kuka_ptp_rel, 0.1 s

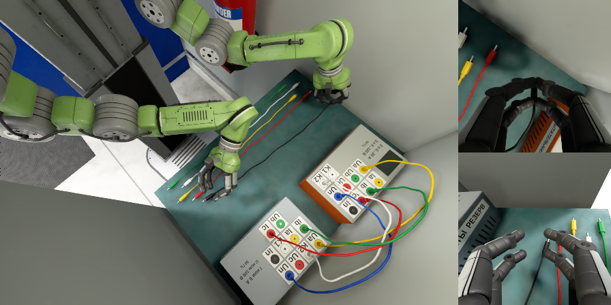R joints -46 -16 70 33 12 -148 -84, 420 -90 76, 21 -77 -60, -98 -12 -18, 28, tips 18 -22 146, 18 22 147, -18 22 147, -18 -21 146. L joints 19 -16 56 75 31 -117 -138, 515 386 111, 29 25 -92, 85 37 37, 0, tips 18 5 144, 18 -4 143, -18 -8 145, -18 7 145. Torso joints 742. Base. Camera 542 -99 746, -24 19 -95, 76 65 -6

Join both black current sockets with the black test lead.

R: PTP_REL {A1 -0.71, A2 2.87, A3 -2.09, A4 -3.77, A5 1.05, A6 -1.92, A7 1.03}
R: GRIP(28.0)
